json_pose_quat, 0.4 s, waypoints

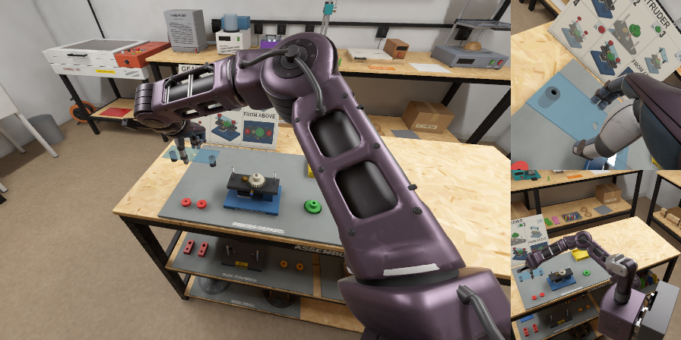R 609 -53 156, -1 0 -100, 83 -55 0, 53, tips 13 6 105, 20 71 105, 6 71 105, -9 34 50, -18 34 45. Base. Head -24 42. Camera 128 -34 492, 68 -30 -67, -40 -92 0
{"arm": {"position": [0.609, -0.053, 0.156], "rotation": [0.000, -0.881, -0.473, 0.004], "gripper": 0.053, "thumb": [0.013, 0.006, 0.105], "index": [0.020, 0.071, 0.105], "middle": [0.006, 0.071, 0.105], "ring": [-0.009, 0.034, 0.050], "little": [-0.018, 0.034, 0.045]}, "base": [0.000, 0.000, 0.000], "head": [-0.413, 0.729]}

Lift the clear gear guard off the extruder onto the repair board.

{"arm": {"position": [0.611, -0.048, 0.076], "rotation": [0.001, -0.881, -0.474, -0.002], "gripper": 0.039, "thumb": [0.013, 0.013, 0.105], "index": [0.020, 0.068, 0.105], "middle": [0.006, 0.069, 0.105], "ring": [-0.009, 0.035, 0.050]}, "base": [0.000, 0.000, 0.001], "head": [-0.411, 0.730]}
